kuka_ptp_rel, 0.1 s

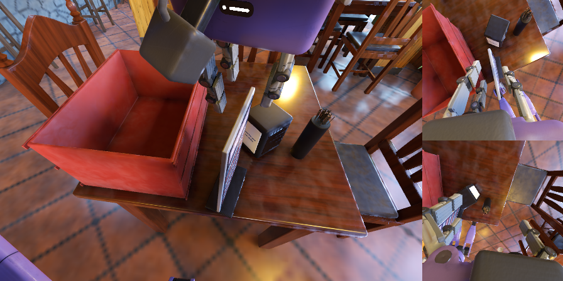R joints 155 73 -102 74 -64 102 -148, 651 -249 1135, 0 0 -100, 0 -100 0, 128. L joints 150 62 -68 135 -73 91 -87, 405 -11 1095, 37 -10 -92, -26 -97 0, 45. Torso joints 318. Camera 206 10 1235, 60 8 -80, 13 -99 0

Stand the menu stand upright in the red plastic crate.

R: PTP_REL {A1 -0.16, A2 0.09, A3 -0.04, A4 0.23, A5 -0.01, A6 -0.19, A7 0.06}
L: PTP_REL {A1 -1.15, A2 -0.39, A3 -1.67, A4 1.63, A5 -2.41, A6 -1.35, A7 1.45}
SET_torso({t1 1.6})
